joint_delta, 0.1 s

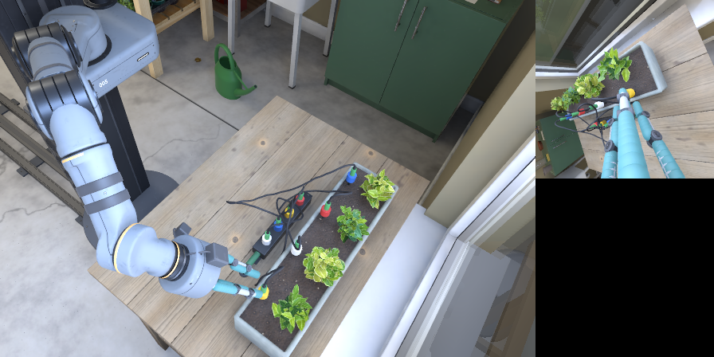R joints 49 -25 63 66 39 56 -90, 735 -176 168, 47 45 -76, 34 -88 -32, 32. Torso joints 838. Base. Camera 904 -417 973, -30 49 -82, 80 59 5

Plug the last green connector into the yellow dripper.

R529492440547476526495507 B500500500
